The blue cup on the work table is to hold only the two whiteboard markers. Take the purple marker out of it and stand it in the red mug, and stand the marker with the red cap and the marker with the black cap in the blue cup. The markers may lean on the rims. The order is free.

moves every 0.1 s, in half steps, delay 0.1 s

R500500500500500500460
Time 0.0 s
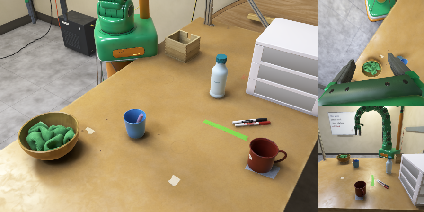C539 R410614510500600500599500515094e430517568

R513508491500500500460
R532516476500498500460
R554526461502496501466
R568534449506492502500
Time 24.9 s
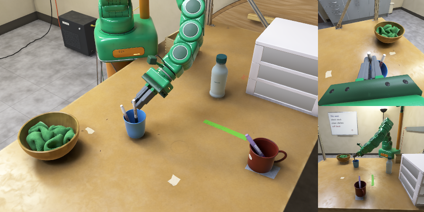C539 R483671458431555453437486577009e525590540

R502532501499500497517e503514488
R502518501
hold
hold
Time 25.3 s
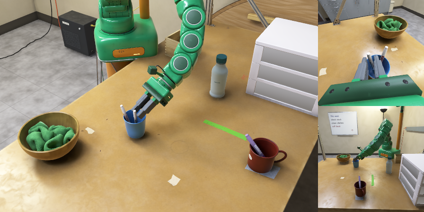C539 R483677458431555453437487577026e526592538

hold
hold
R513476509
R528452520
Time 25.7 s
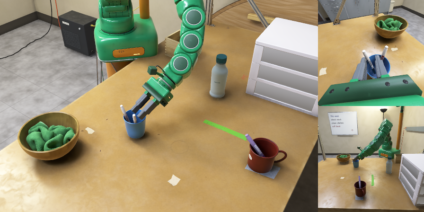C539 R484675459431555453437487577026e526590539

R534428524
R534412524500500500540
R529398518502500501540
R519394515502502501540
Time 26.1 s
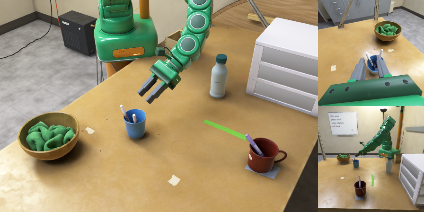C539 R491657463432556453436487576048e529576548

R512400510499502502540
R508412505499502502532
R505448503
R501482503
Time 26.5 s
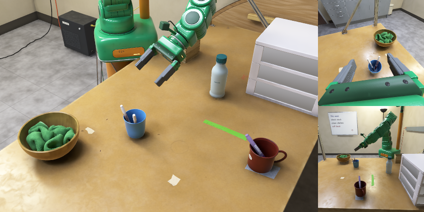C539 R493640465431556453437487577094e528565553

hold
hold
hold
hold
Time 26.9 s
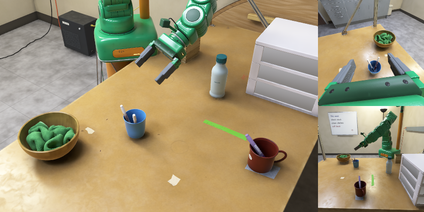C539 R493640465431555453437486577094e528565553

hold
hold
hold
hold
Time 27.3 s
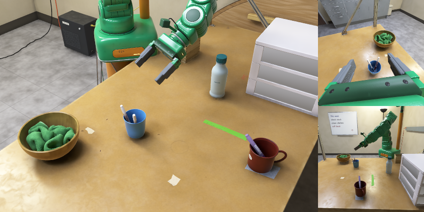C539 R493640465431555453437486577094e528565553

done
